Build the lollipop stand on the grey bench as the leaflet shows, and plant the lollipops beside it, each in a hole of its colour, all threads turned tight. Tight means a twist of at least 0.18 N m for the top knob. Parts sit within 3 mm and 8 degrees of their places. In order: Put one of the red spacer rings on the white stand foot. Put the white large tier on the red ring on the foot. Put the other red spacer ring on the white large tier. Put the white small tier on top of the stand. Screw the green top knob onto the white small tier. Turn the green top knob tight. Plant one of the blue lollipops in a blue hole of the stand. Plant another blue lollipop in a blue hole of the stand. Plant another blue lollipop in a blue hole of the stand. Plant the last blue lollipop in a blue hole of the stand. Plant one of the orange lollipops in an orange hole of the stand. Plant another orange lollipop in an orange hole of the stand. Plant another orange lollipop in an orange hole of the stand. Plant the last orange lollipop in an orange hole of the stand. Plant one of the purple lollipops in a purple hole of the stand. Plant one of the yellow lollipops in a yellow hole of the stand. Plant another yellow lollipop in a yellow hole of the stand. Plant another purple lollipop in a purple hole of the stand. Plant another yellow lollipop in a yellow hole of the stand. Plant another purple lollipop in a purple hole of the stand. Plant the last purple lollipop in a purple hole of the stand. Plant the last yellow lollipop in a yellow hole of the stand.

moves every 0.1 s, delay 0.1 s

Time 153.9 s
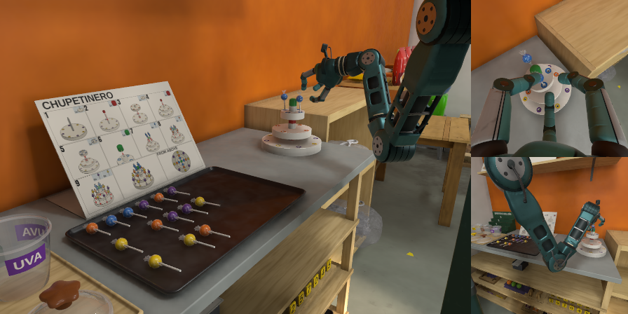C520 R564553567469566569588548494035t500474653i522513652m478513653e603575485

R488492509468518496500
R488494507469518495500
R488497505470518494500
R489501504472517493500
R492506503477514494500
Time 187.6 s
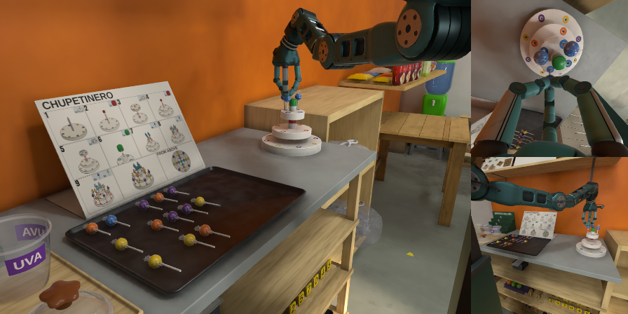C520 R544555570506600500573496432005t500492653i510506652m489507653e567517496

Ri497499499m504498498
Rt500501500i499500500m501499500
Rt500499500i501500500m499500500
Rt500498500i501501500m499501500
Rt500498500i502501500m498501500
Rt500497500i502501500m498501500
Rt500493500i505503500m495503500
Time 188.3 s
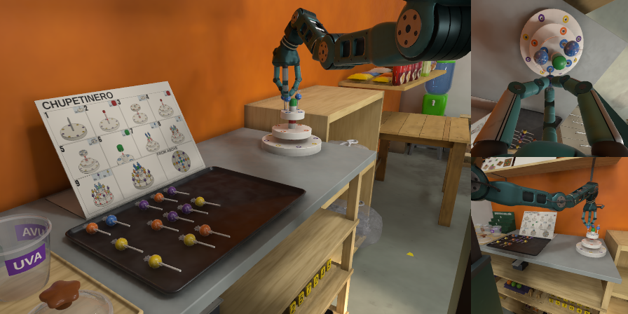C520 R544555570506600500573496432008t500490653i511507653m487507653e567517496

Rt500492500i505503500
Ri503502500m498501500
hold
R500498500t500498500i501501500m499500500
R498487497499498500500t500496500i504502500m497502500
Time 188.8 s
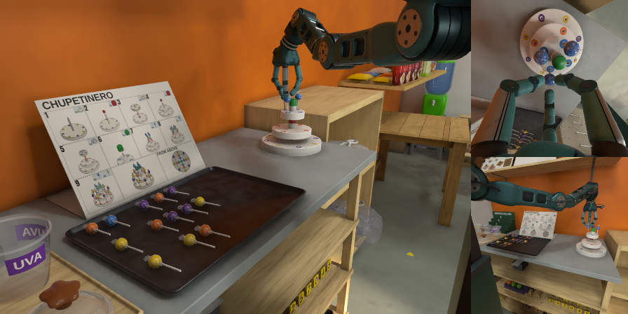C520 R544555570506600500573496432021t500482653i516509653m483510653e567517496

R493477492499494501500
R479479480498488502500
R466488468496483502500
R460498462495482502500
R459504461494483502500
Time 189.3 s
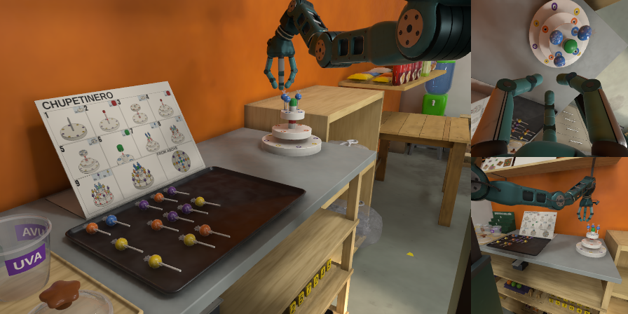C520 R536547562504600498584495445028t500478653i520511653m480511653e563516496

R460507461494484501500
R462508461495485501500
R463510460496486501500
R463510459496487501500
R463511459496487502500
